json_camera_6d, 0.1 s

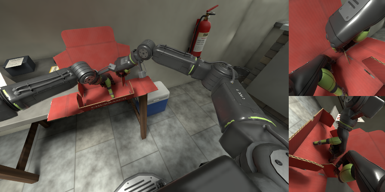R -121 -112 610, -14 32 94, -99 0 -15, 0, tips 13 44 122, 16 55 125, 6 45 63, -10 43 56, -22 41 51. L -174 -39 614, 26 64 72, 15 71 -68, 68, tips 15 11 123, 16 -100 125, 6 -44 74, -10 -40 66, -21 -39 60. Base. Camera 426, 0 -70 -72
{"right": {"position": [-0.121, -0.112, 0.610], "rotation": [0.048, 0.947, -0.317, -0.989, 0.001, -0.146], "gripper": 0.000, "thumb": [0.013, 0.044, 0.122], "index": [0.016, 0.055, 0.125], "middle": [0.006, 0.045, 0.063], "ring": [-0.010, 0.043, 0.056], "little": [-0.022, 0.041, 0.051]}, "left": {"position": [-0.174, -0.039, 0.614], "rotation": [0.954, -0.287, -0.090, 0.150, 0.713, -0.685], "gripper": 0.068, "thumb": [0.015, 0.011, 0.123], "index": [0.016, -0.100, 0.125], "middle": [0.006, -0.044, 0.074], "ring": [-0.010, -0.040, 0.066], "little": [-0.021, -0.039, 0.060]}, "base": [0.000, 0.000, 0.000]}

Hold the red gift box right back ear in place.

{"right": {"position": [-0.115, -0.092, 0.616], "rotation": [0.048, 0.941, -0.334, -0.992, 0.005, -0.129], "gripper": 0.000, "thumb": [0.021, 0.070, 0.108], "index": [0.023, 0.023, 0.106], "middle": [0.006, 0.045, 0.063], "ring": [-0.010, 0.044, 0.056], "little": [-0.021, 0.041, 0.051]}, "left": {"position": [-0.173, -0.030, 0.621], "rotation": [0.954, -0.287, -0.082, 0.153, 0.704, -0.694], "gripper": 0.053, "thumb": [0.016, -0.002, 0.126], "index": [0.016, -0.092, 0.127], "middle": [0.006, -0.044, 0.074], "ring": [-0.010, -0.040, 0.066], "little": [-0.021, -0.039, 0.060]}, "base": [0.000, 0.000, 0.000]}
